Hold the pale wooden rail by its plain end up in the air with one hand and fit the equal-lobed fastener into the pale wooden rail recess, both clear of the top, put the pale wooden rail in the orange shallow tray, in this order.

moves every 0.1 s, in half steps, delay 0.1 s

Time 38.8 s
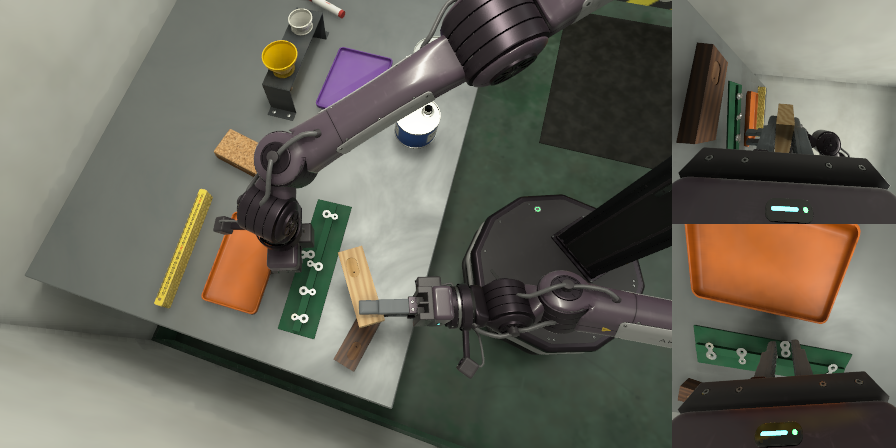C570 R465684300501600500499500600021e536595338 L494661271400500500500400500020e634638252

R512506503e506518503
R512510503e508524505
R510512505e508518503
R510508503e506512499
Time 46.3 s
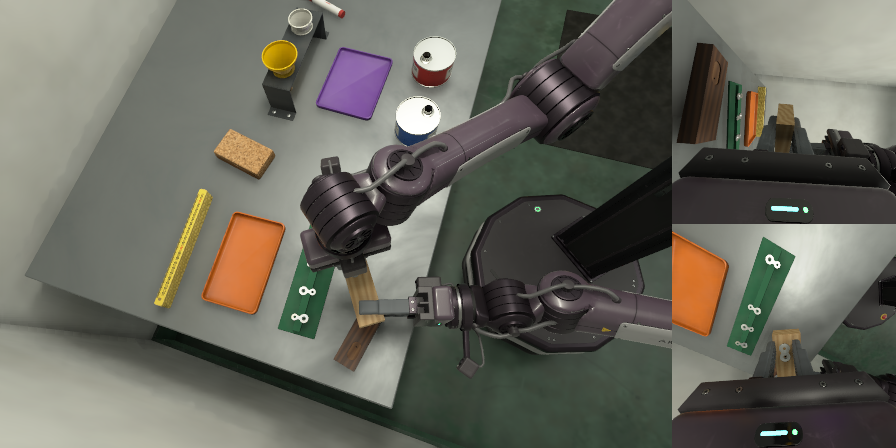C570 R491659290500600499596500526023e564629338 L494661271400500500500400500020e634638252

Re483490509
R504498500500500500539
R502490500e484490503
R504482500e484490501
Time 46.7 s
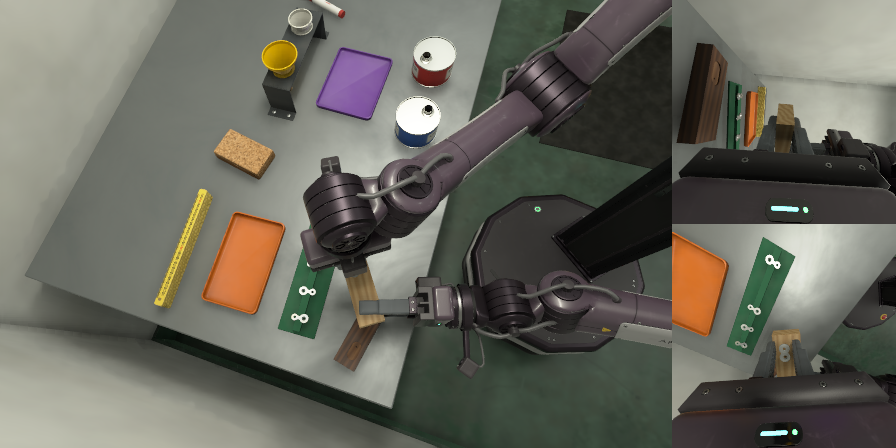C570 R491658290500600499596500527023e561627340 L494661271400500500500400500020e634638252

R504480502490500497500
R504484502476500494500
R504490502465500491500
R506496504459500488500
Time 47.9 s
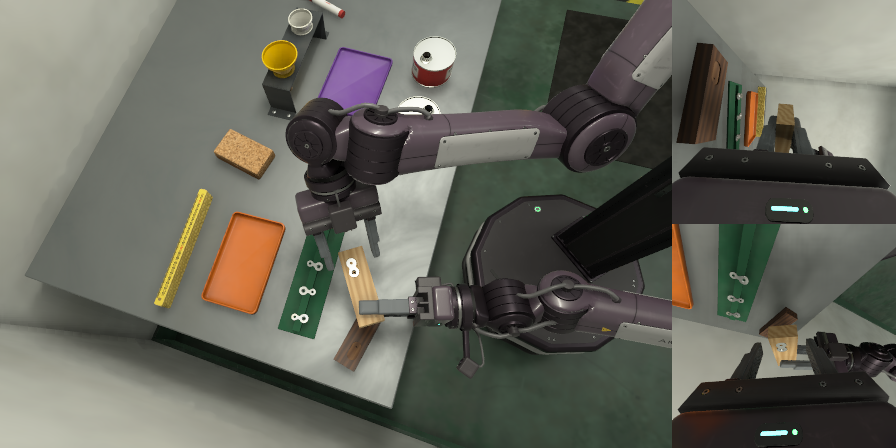C570 R492659288515581443597500526062e572626325 L494661271400500500500400500020e634638252

R507508493500500500460
R504502498500500500460
R502498500500500500460
R502498500500500500460
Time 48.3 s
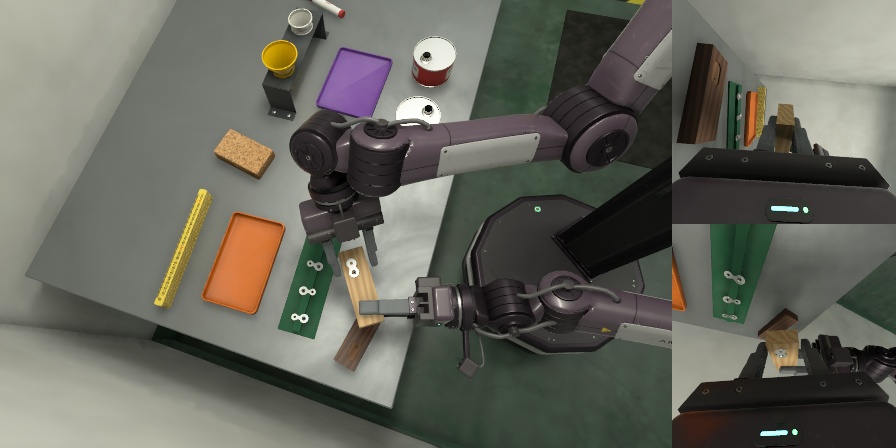C570 R493661287515581444597500526040e572626325 L494661271400500500500400500020e634638252

hold
hold
hold
L504498500500500500540
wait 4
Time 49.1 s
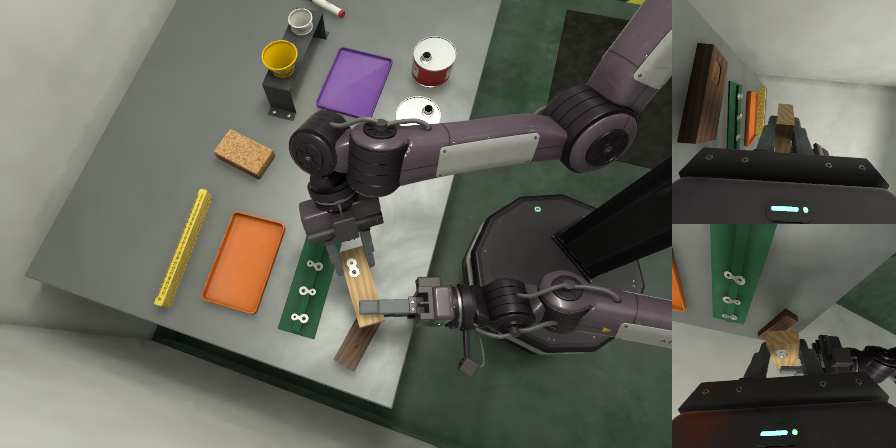C570 R493661287515581444597500526040e572626325 L494661271400500500500400500020e634638252

hold
hold
hold
hold
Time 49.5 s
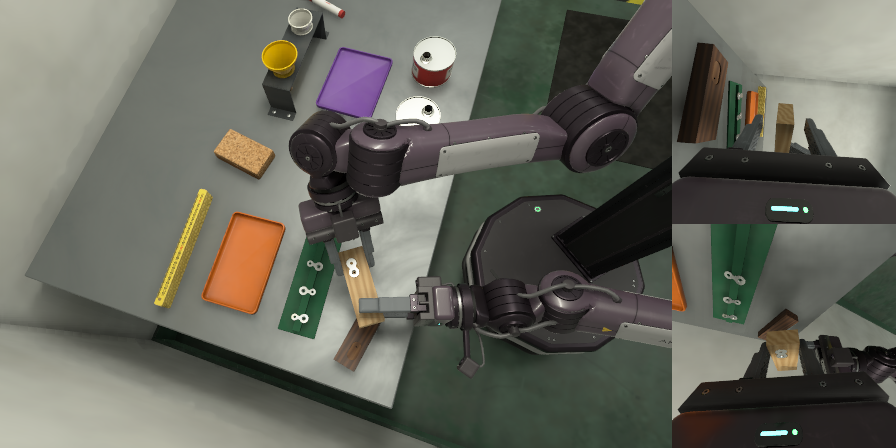C570 R493661287515581444597500526040e572626325 L494661271400500500500400500060e634638252

L510498499
L518496500
R498498502500504500500 L536496501
R488498505500508500500 L552498500
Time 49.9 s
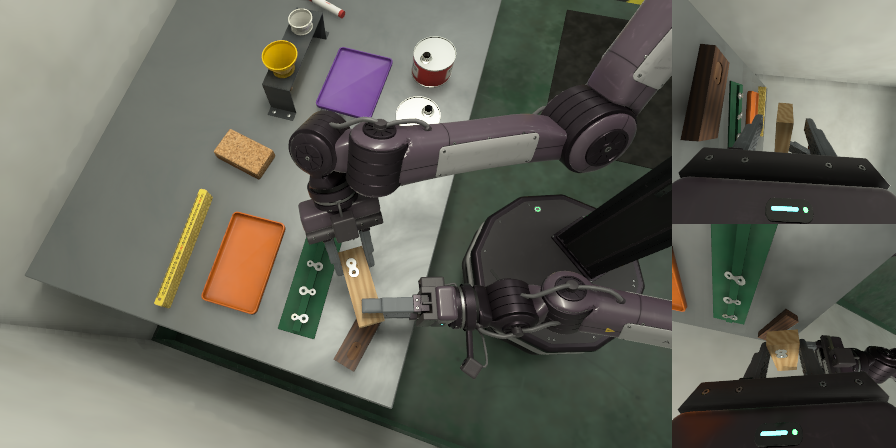C570 R492662287515581444597500526040e572626325 L496661271400500500500400500060e638639251

R471500512500516500500 L560498499
R454502520500524500500 L560498499
R435504529502534500500 L546500500
R419506535502542502500 L530498501
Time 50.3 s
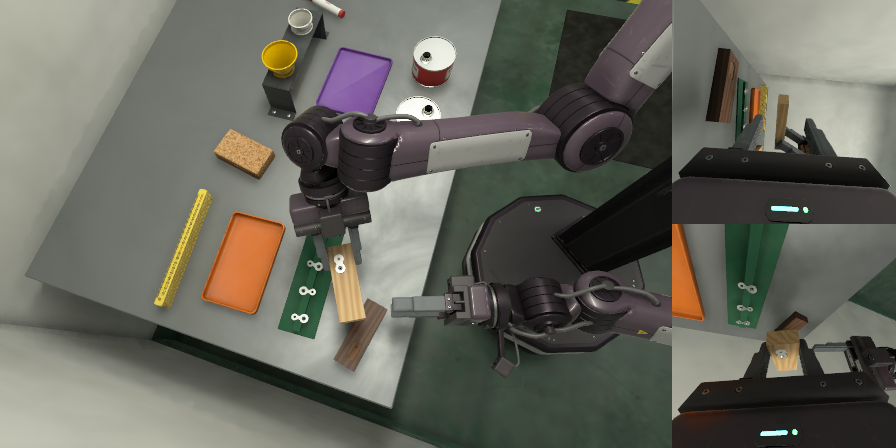C570 R484662291507581442599499511040e567623324 L509661271400501500499400500060e649641248

R410508539500546502500 L514498499
R406508540500548500500
R406508542502548500500 L502498500
R406510542502548502500e445448505
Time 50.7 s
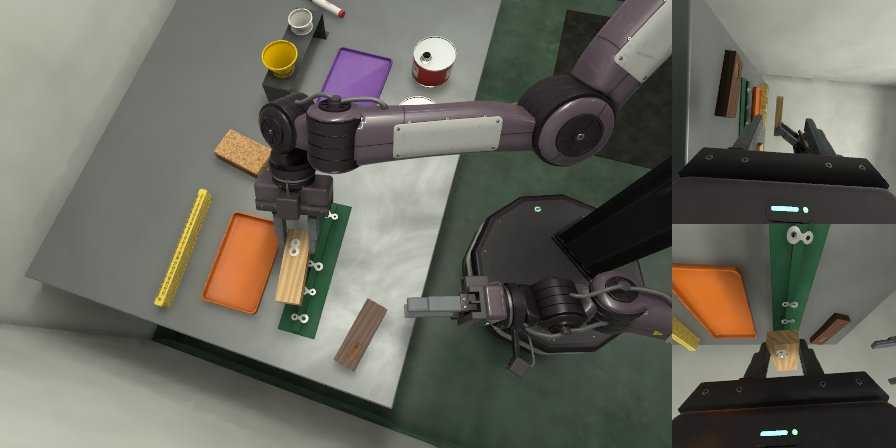C570 R463665299487582444597499476040e557615324 L511661271400501500499400500060e650641247

R412520541502548502500
R421530537502544500500
R448540526502528502500
R479546510500512502500
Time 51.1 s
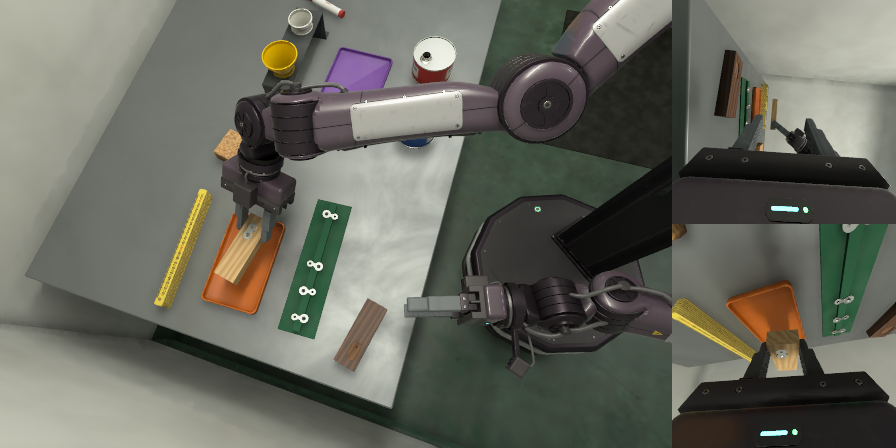C570 R444671307470582452584499446040e547606328 L511661271400500500500400500060e651641247

R498540502500504502500
R504524502500502502500
R506512501
hold
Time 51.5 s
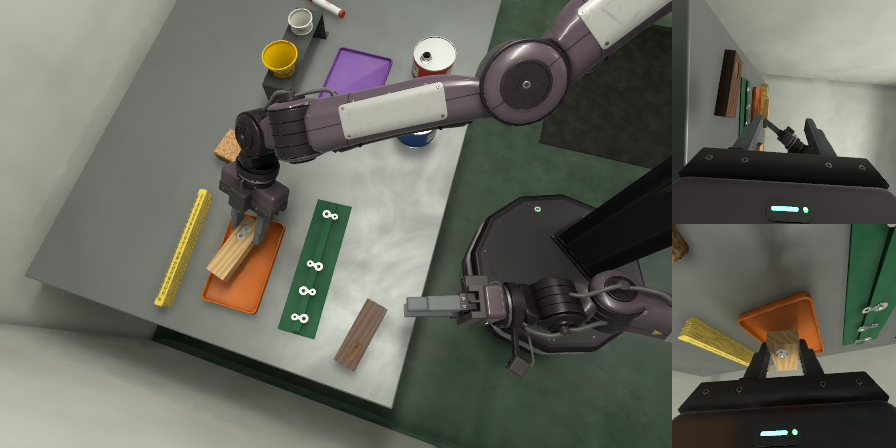C570 R443679308468582453582500443040e546607331 L511661271400500500500400500060e651641247

hold
hold
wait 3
R506494501
hold
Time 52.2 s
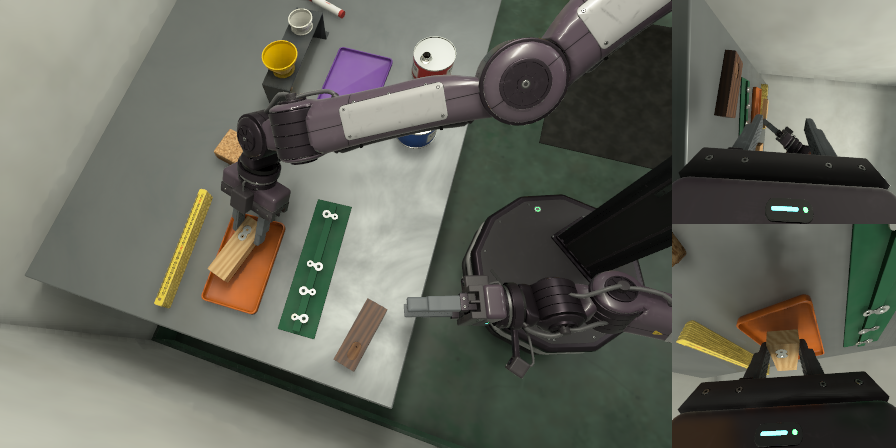C570 R443679308467582453582500443040e546607331 L511661271400500500500400500060e651641247

hold
R504502500
R504510498
R506516499500500502500
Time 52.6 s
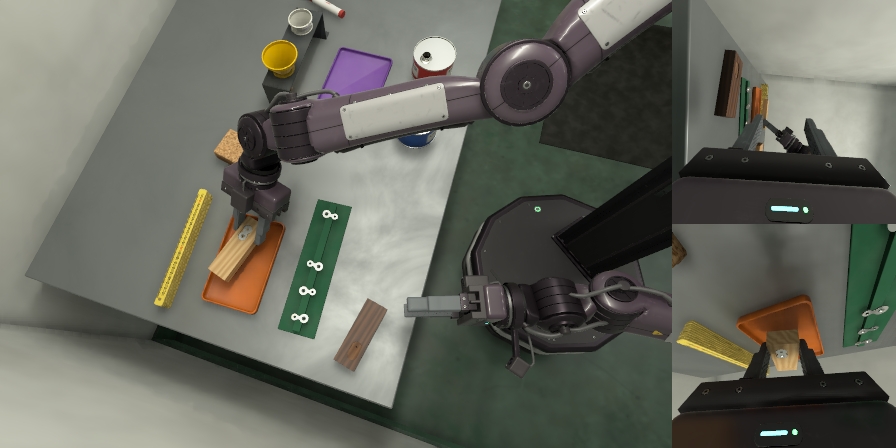C570 R443680308468582453582500443040e546607331 L511661271400500500500400500060e650641247

R506520499
R506518499
R504514498
R504510498
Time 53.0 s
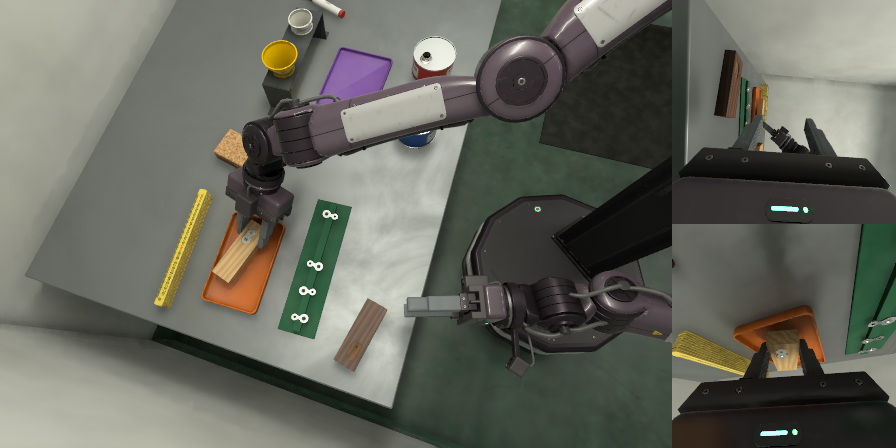C570 R443685308467582453582500443040e545608333 L511661271400500500500400500060e650641247

R504506500
R506502501
R506498501
R506498501500500500500
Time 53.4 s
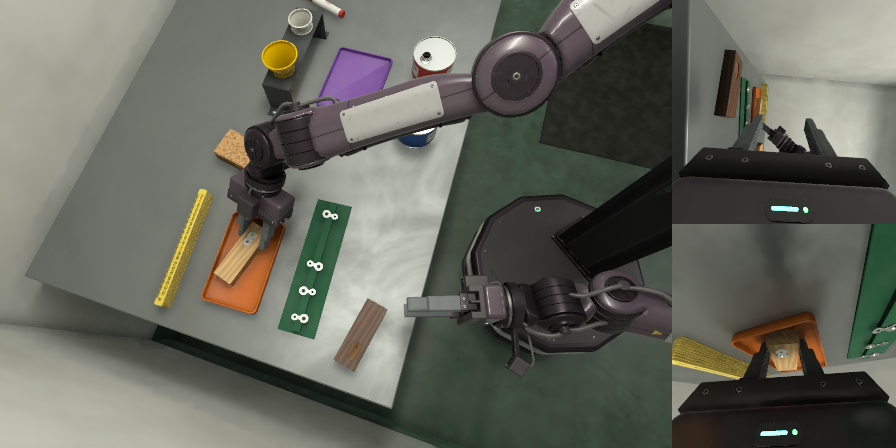C570 R443687308467581452582500443040e545608334 L511661271400500500500400500060e651641247

hold
R506498501500500500513
hold
hold
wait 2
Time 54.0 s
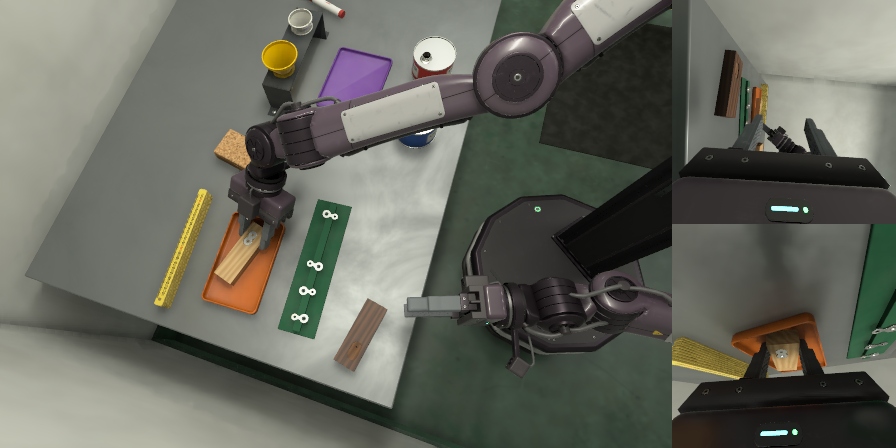C570 R443687308467581452582500443044e545608334 L511661271400500500500400500060e650641247

hold
R504492500
R504482498
R506468499500500500528
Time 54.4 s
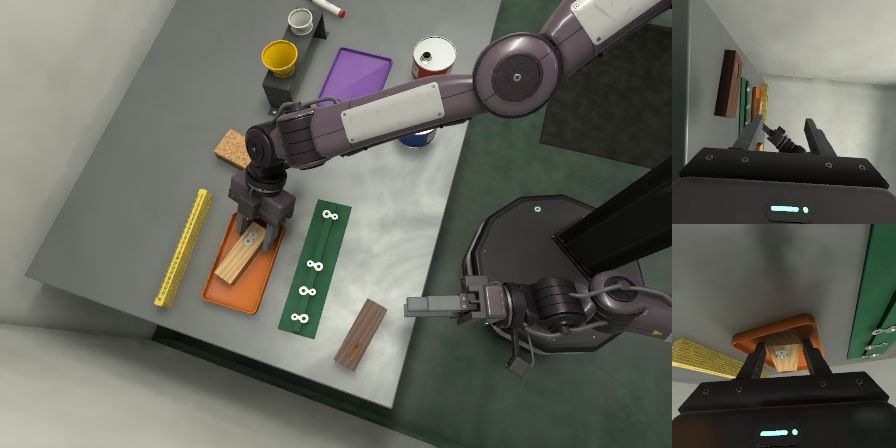C570 R443686308467581452582500443053e546608333 L511661271400500500500400500060e650641247

R514446501
R524426502e524498458
R534418501e528500458
R540422499
